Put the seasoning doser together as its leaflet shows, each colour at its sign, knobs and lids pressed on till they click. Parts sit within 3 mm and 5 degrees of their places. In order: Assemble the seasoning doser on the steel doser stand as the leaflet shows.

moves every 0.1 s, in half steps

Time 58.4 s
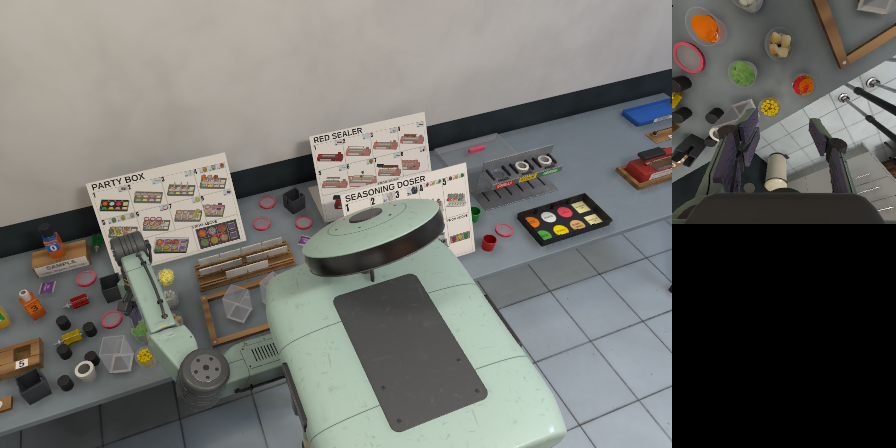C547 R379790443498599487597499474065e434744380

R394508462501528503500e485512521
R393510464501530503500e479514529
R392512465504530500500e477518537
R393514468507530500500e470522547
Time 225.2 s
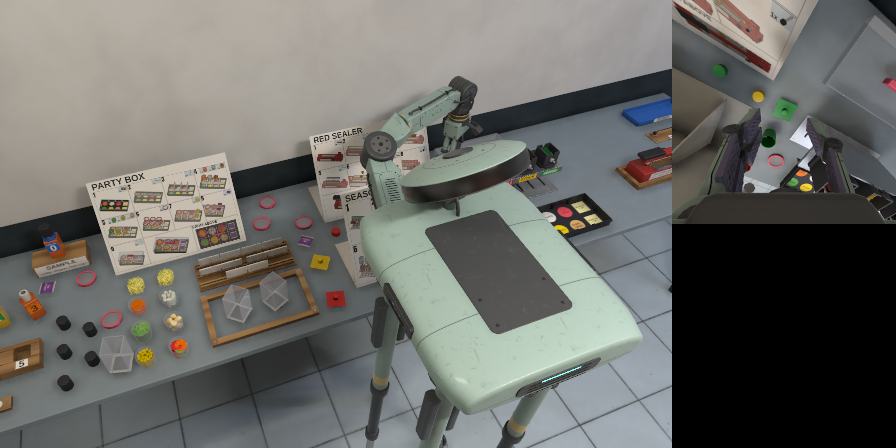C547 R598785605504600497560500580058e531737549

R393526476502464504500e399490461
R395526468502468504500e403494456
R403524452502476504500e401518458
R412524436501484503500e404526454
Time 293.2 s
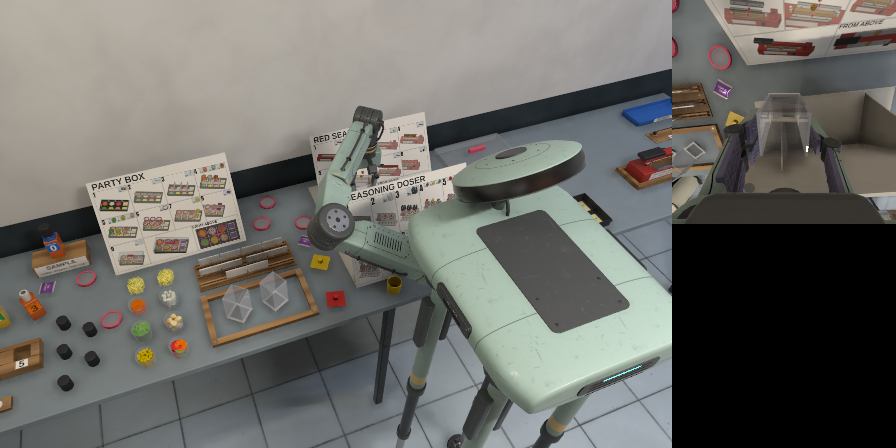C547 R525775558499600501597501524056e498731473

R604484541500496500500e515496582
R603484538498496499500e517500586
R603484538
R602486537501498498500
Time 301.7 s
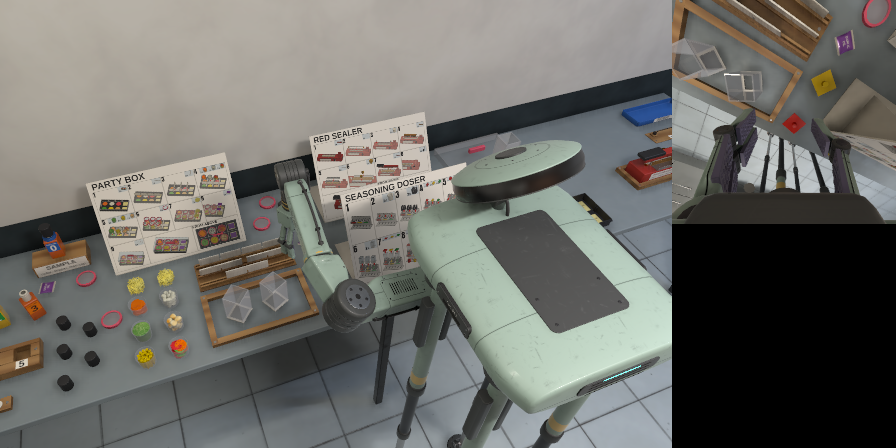C547 R472777498503600499563499578070e508741421

R397518450501480503500e499514494
R399520451500478504500e493514503
R399522451500476504500e490514508
R399526451500476504500e488514511
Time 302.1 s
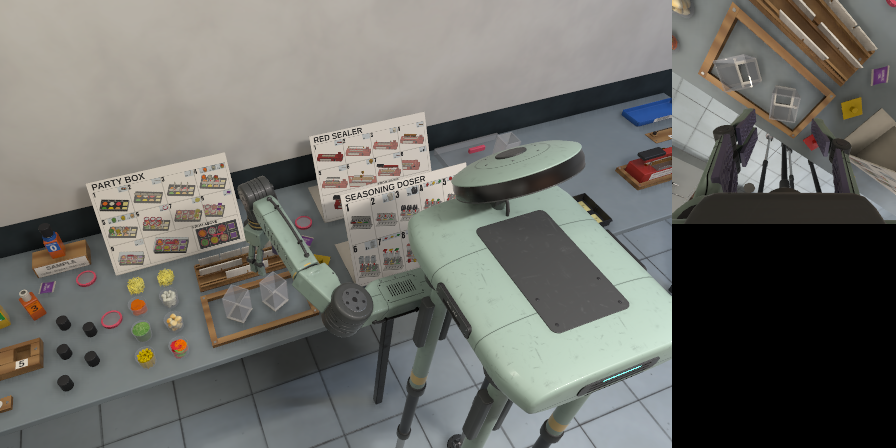C547 R451782487502600500550499587070e507744421

R404530454502478504500e486516515
R413542458501480503500e485522517
R428548467500482504500e483524516
R457542483e488520509
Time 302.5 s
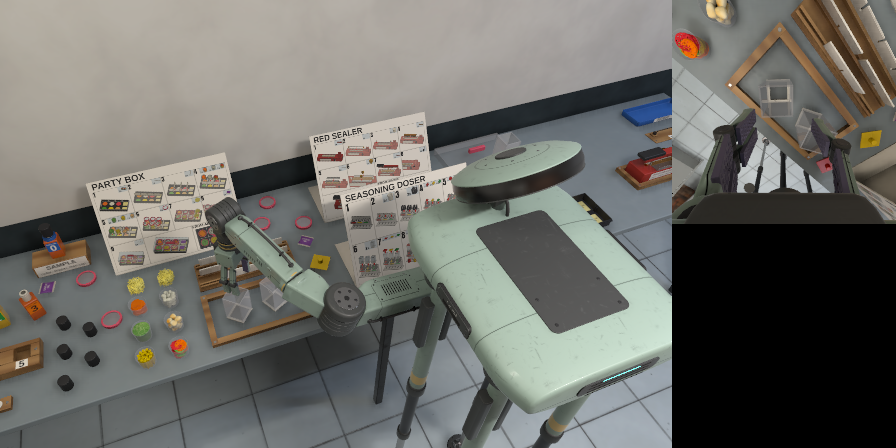C547 R433790477501600500536499593070e503749424

R480534495501496503500e494516501
R492518502
hold
R501500503
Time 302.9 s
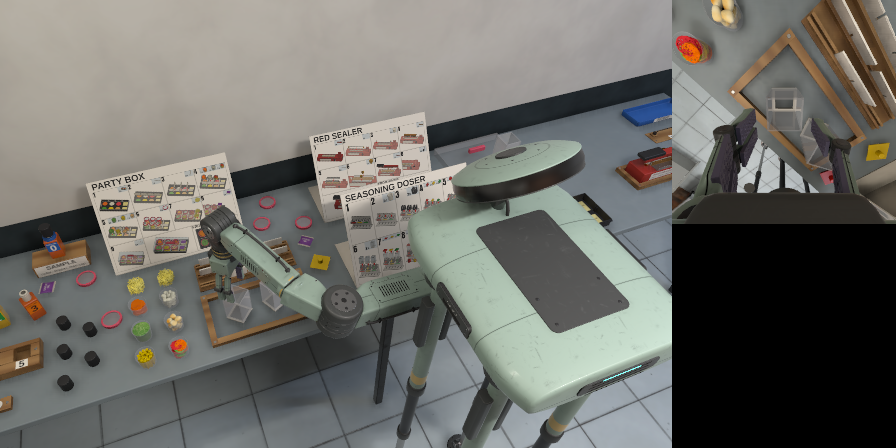C547 R430794476500600501535499594070e503751424

hold
hold
hold
R499520502
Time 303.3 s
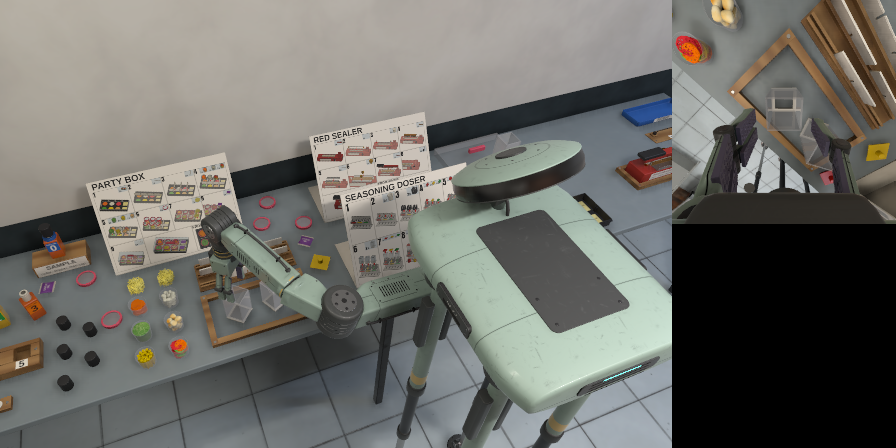C547 R430794476500600501535499594070e503751424

R499542502497500501500
R499554502
R499548502
R500540500
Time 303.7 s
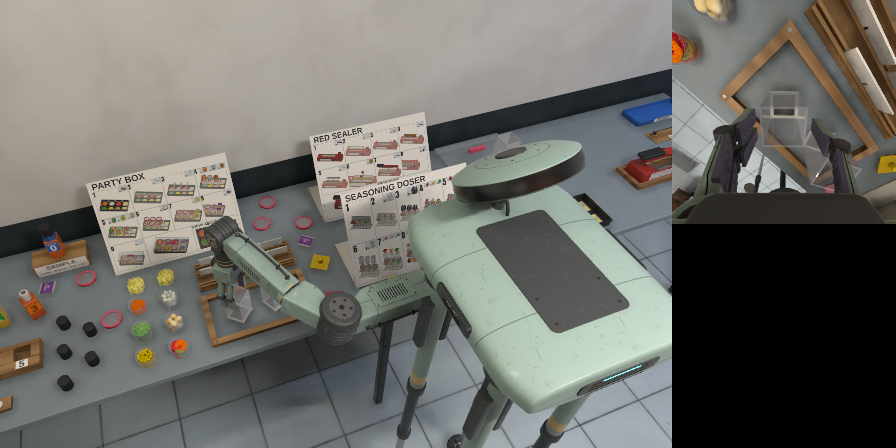C547 R430805476500600499535501594070e502756423

R501530498
R500518500
R500506500
hold
R500500500500500500483
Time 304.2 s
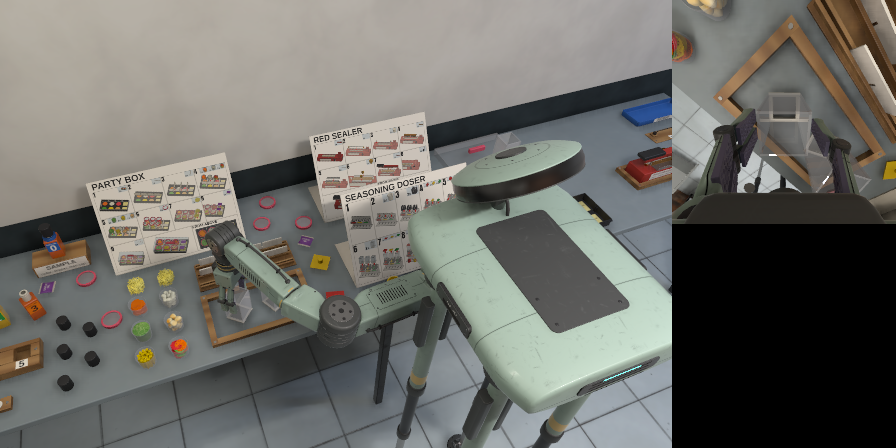C547 R430808476500600499535501594070e502758423

Re503492499
hold
hold
hold
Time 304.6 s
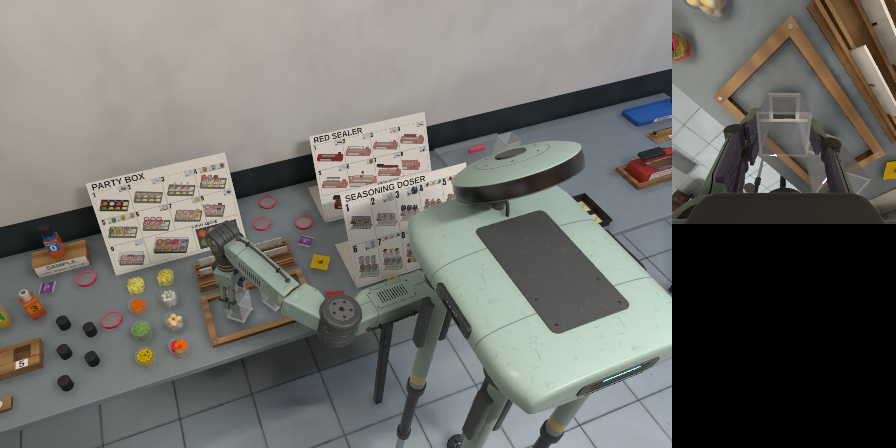C547 R430808476500600499535501594056e502757423

hold
R500496500
R500478500500500500497
R500456500
R502436501
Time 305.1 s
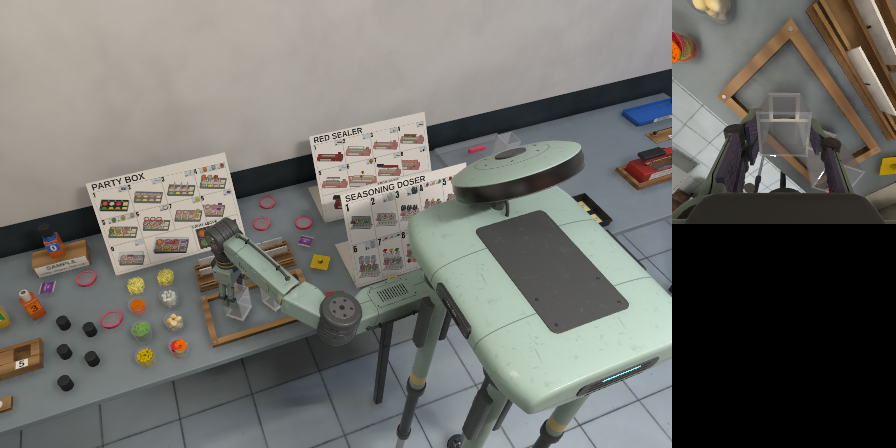C547 R430804476500600499535501594056e502756423

R502424504
R504410517e497454524
R509404534500504500500e495446535
R518410558502506501500e494448541
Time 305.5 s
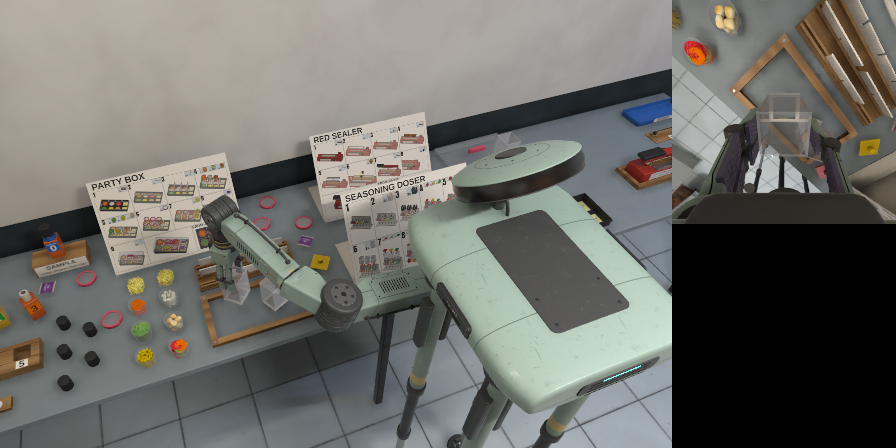C547 R431785479500600500536500593056e502746428

R522424578502508501500e492458547
R526442591501510503500e488468554
R529456601501510503500e486478557
R532472604501510503500e485486559
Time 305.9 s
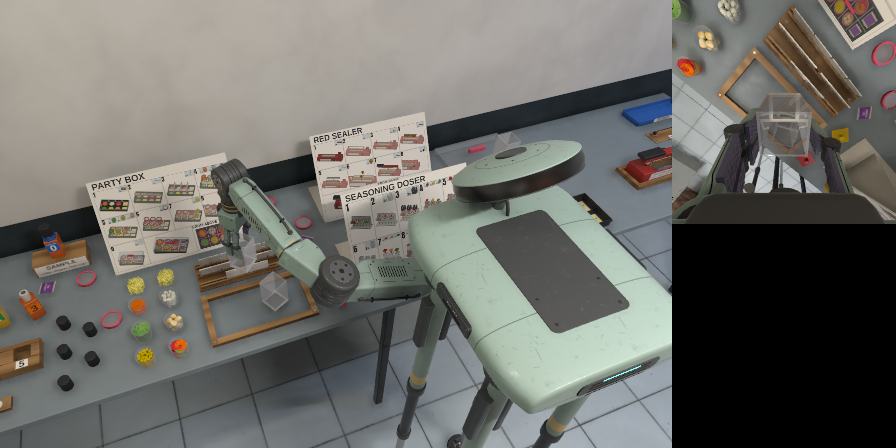C547 R436772498498600500542500591056e500739438

R532480604502510501500e485488562
R529488601502510501500e488488561
R525492589502508501500e492492554
R520496567502508501500e495494542
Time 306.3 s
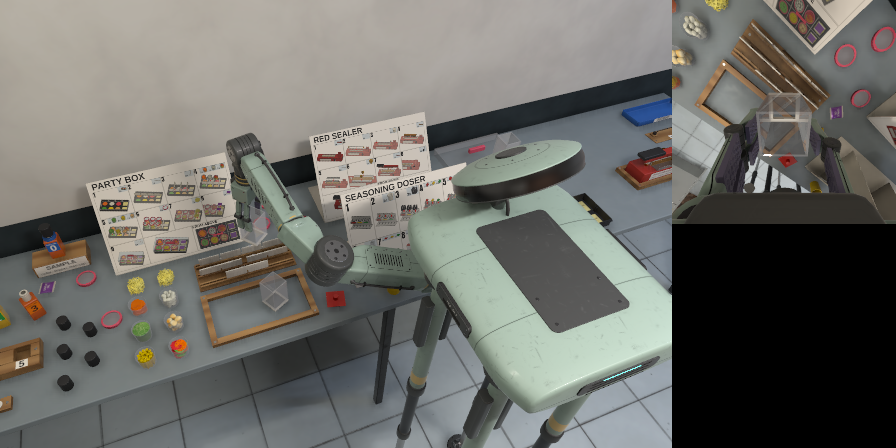C547 R442769519497600501548500588056e497737451

R512500541e497500524
R506500518
hold
R500500500
hold
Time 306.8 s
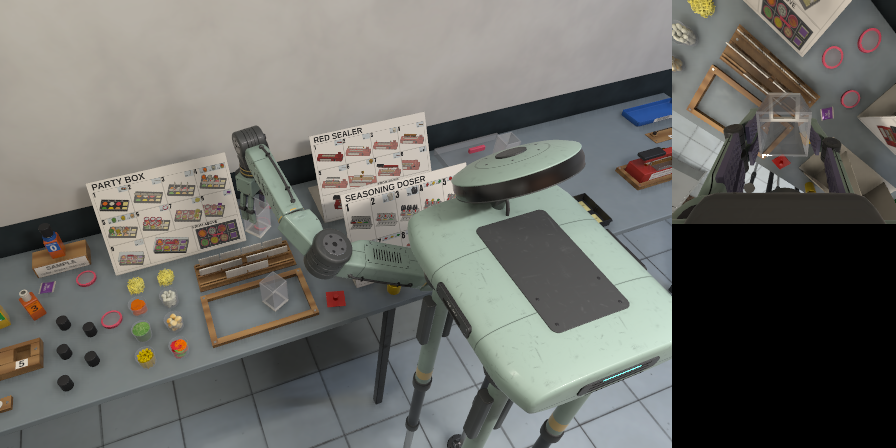C547 R444769525497600502550500587056e496737455

hold
B502495500
B504487500
B508477500
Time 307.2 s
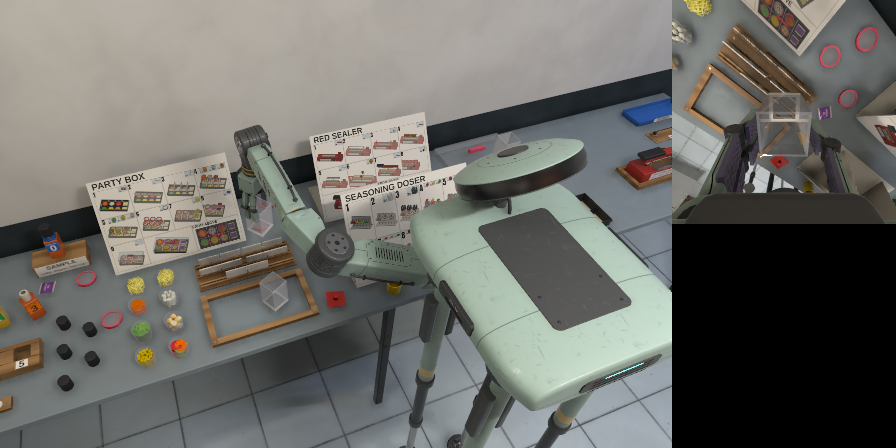C547 R446769527497600502550500587056e498737456

B510470500
B512465500
B512464501
B511466501
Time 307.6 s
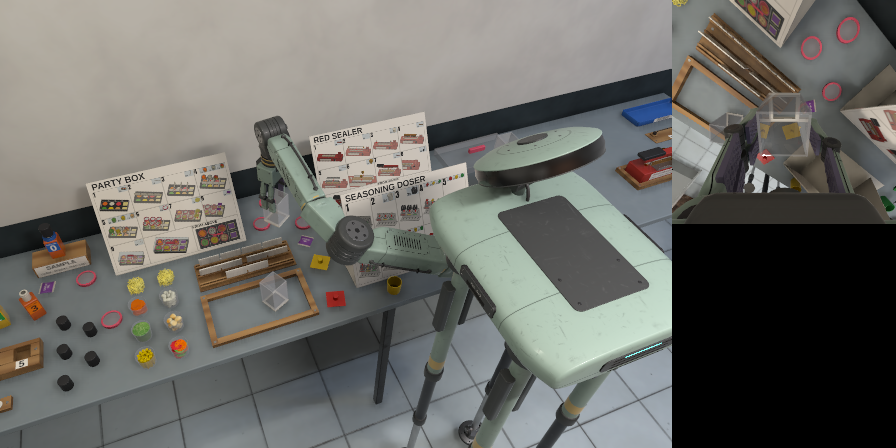C547 R458769537497600502550500587056e509737465

B509471500
B507479500
B504488500
hold
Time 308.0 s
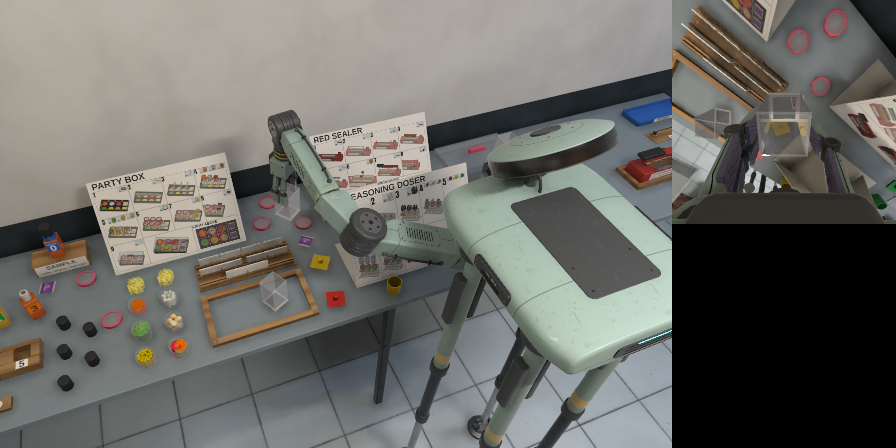C547 R465769542497600501550500587056e517737472

hold
hold
hold
hold
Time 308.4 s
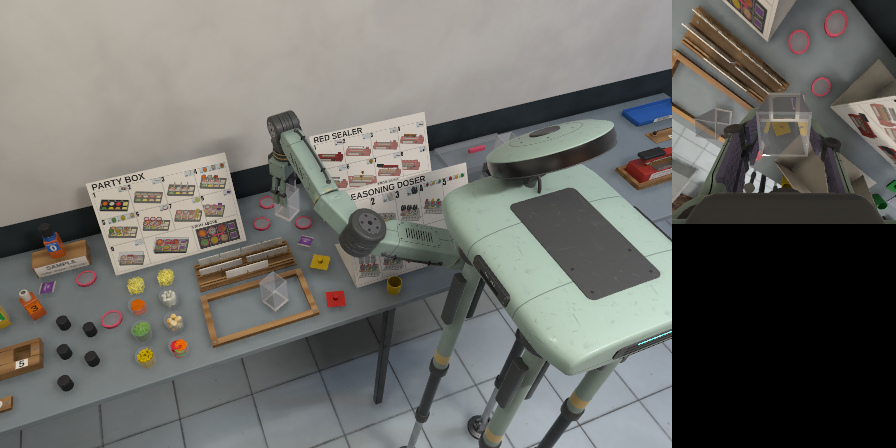C547 R464769542497600502550500587056e517737472

hold
R520496510500502500500
R546492521500506500500
R573488534500510500500
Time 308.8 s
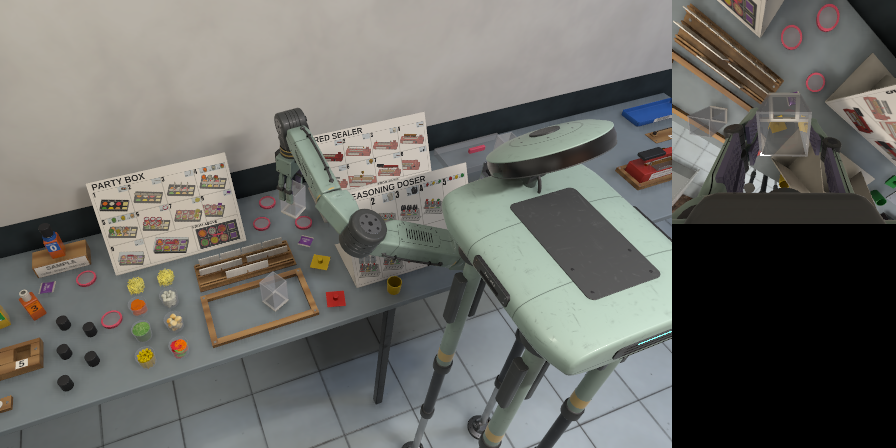C547 R471768545497600502552500585056e517737471

R590486542500512500500e506486499
R601484549500512500500e507478507
R603484550500512500500e506482513
R601484549501514498500e503486521
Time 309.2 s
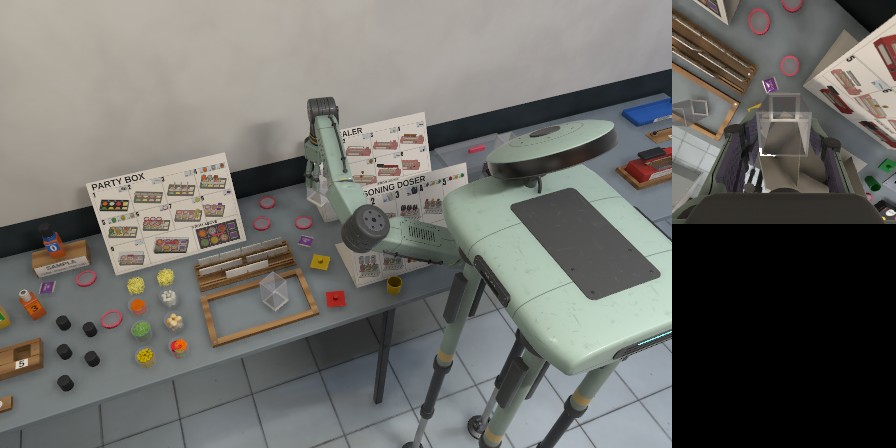C547 R492765555496600502560501580056e519733472

R601484549499514497500e503484525
R600484548499514497500e503482533
R603484550501514498500e505482538
R603484550501512498500e507482542
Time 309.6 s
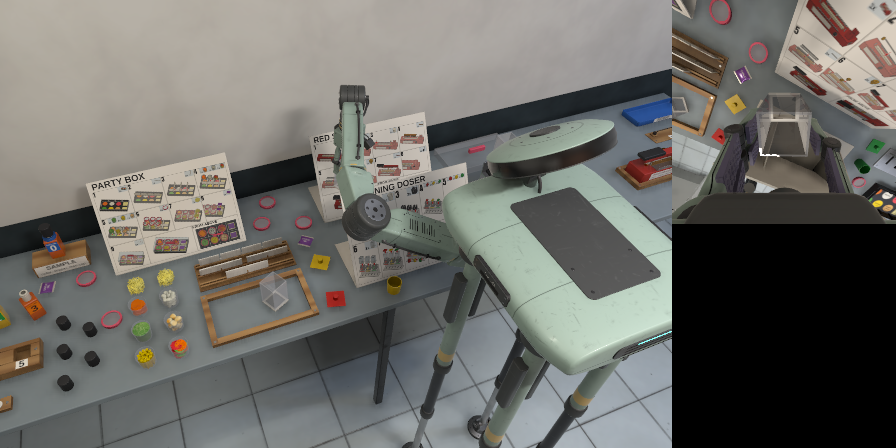C547 R513762566497600502567500574056e519730478

R603484550500512500500e510478549
R601484549500514500500e510480551
R605484547501514498500e513480555
R605484544501512498500e516478554
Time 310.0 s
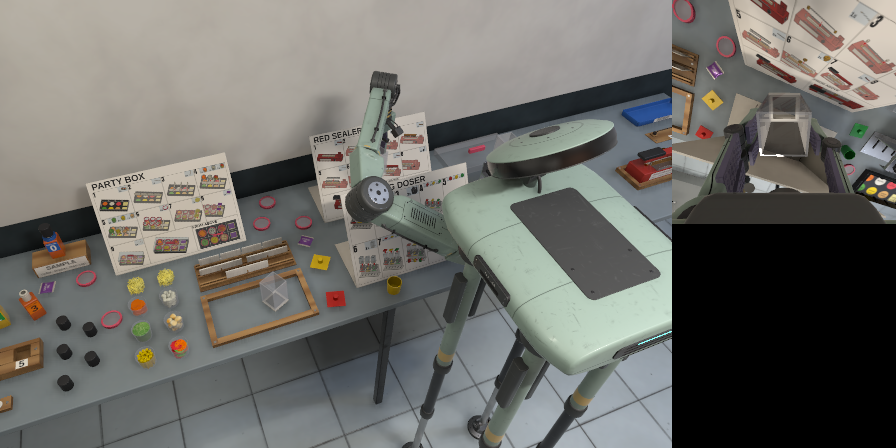C547 R535758576497600502574501567056e521725489

R603486538499512497500e510494563
R607486536498512499500e508506571
R606488533500512500500e515498566
R607488529501512498500e525484558
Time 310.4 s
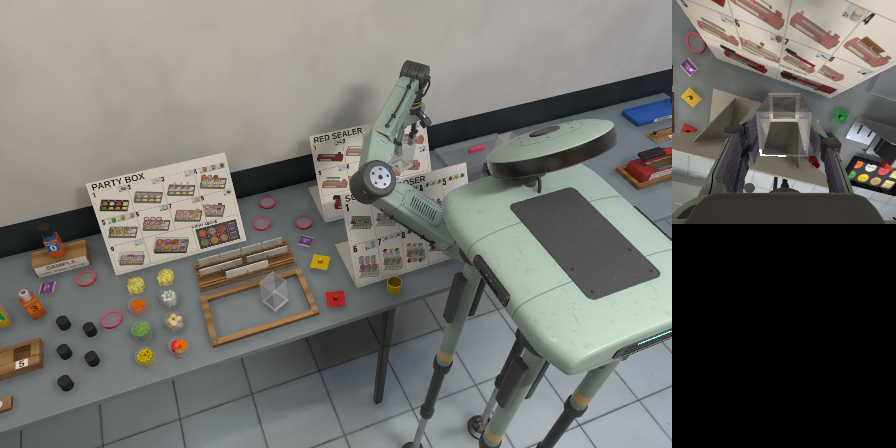C547 R557756584497600502580501561056e524724503

R612486525501512498500e525494565
R613488519500510500500e524504574
R609492514500510500500e530496566
R612492509501510498500e537488561
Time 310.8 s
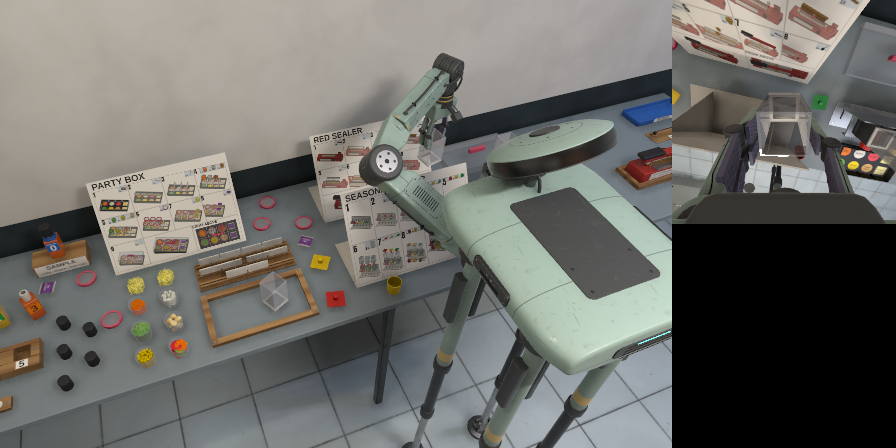C547 R581753589497600502584501554056e530722517

R614490503501508498500e538502568
R611492496501508498500e541502566
R610494490501508498500e545492556
R609494483500506500500e548500563
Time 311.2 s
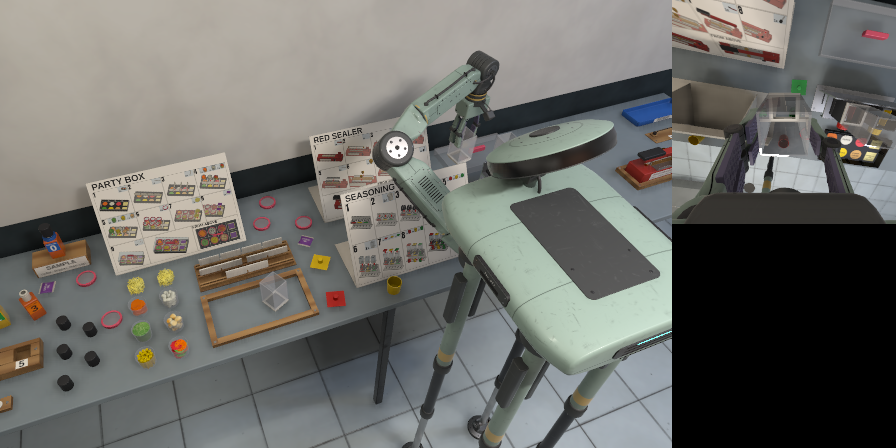C547 R605752588497600503587501549056e539721531

R612496475500506500500e552500561
R608500471e554504557
R607498465499504497500e558504555
R607498461
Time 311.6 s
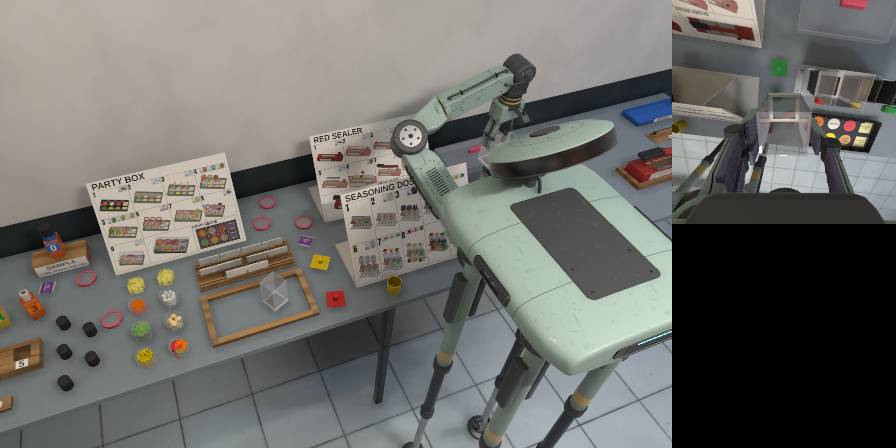C547 R628751582498600503589501547056e551721544

R604500461500502500500e567496544
R608500463500504500500e579502551
R608500471e585500546
R611498480499504497500e595508548
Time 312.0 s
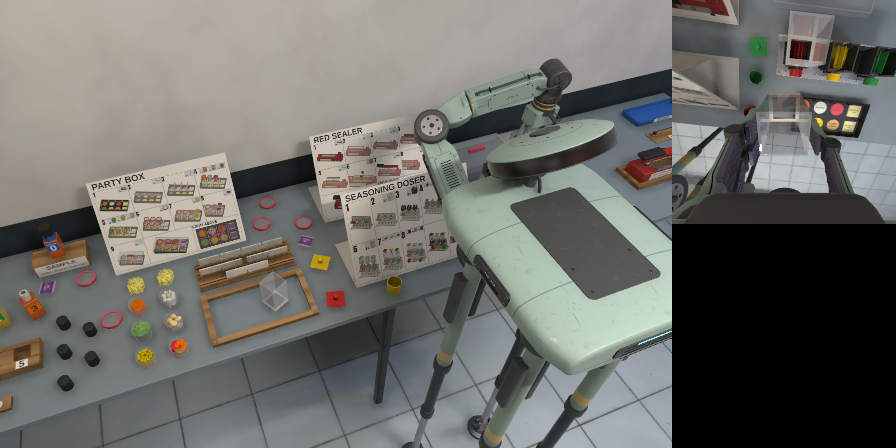C547 R651751575497600502589501545056e567720554

R609498492501506498500e598512542
R593500518499506497500e590506530
R572498547498506499500
R536496579498506499500
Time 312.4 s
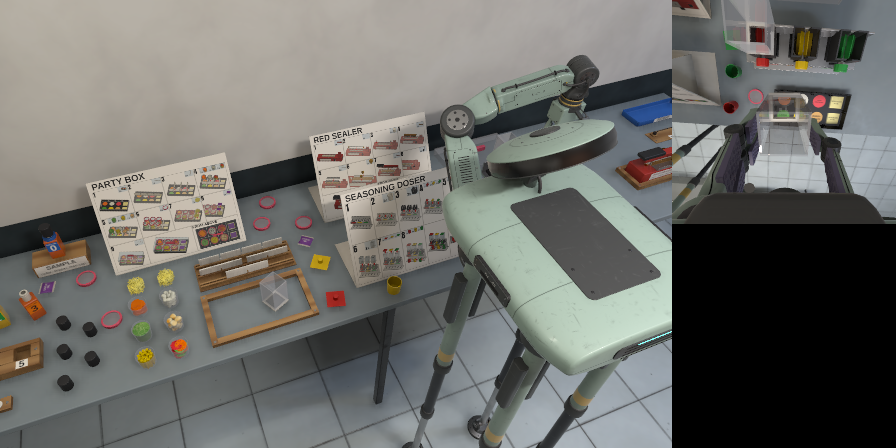C547 R669751581497600501591502541056e587722561

R508498601499506497500
R489508613499506497500
R482518612499506497500e518520513
R483536595501506498500e510522514
